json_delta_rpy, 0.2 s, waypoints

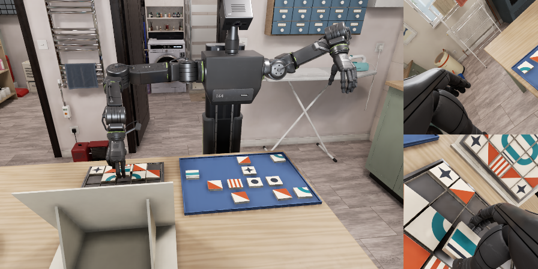R 463 -481 909, -15 0 -99, 99 1 -15, 46, tips 13 11 104, 20 69 105, 5 69 105, -8 35 47, -18 35 42. L 417 323 1187, 0 0 -100, -100 -1 0, 81, tips 13 10 103, 18 -89 104, 3 -90 105, -11 -90 102, -24 -88 86. Base. Camera 1355 -296 1475, -89 11 -44, 12 99 0

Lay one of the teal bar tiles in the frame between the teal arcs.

{"right": {"position": {"x": -1.9, "y": -0.1, "z": -9.8}, "rotation": {"roll": 0.0, "pitch": 0.1, "yaw": 0.5}, "grip": 0.39, "thumb": {"thumb_x": 0.5, "thumb_y": 11.8, "thumb_z": -1.2}, "index": {"index_x": -0.9, "index_y": -5.8, "index_z": 0.5}, "middle": {"middle_x": -0.4, "middle_y": -6.7, "middle_z": -1.0}, "ring": {"ring_x": -0.1, "ring_y": 0.1, "ring_z": 0.0}, "little": {"little_x": 0.4, "little_y": -0.4, "little_z": 0.3}}, "left": {"position": {"x": 0.0, "y": -0.1, "z": 0.0}, "rotation": {"roll": -0.1, "pitch": 0.0, "yaw": 0.0}}}
